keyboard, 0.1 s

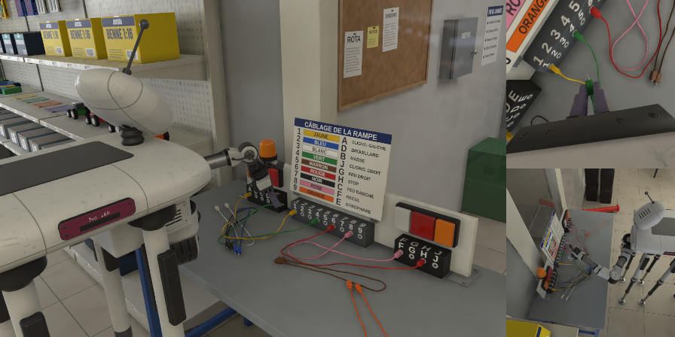R 45 665 1406, 41 91 2, 5 0 -100, 12. Base. Camera 800, -2 35 94, 100 6 0

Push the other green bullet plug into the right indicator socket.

> d16 r1 s15 q2 x12
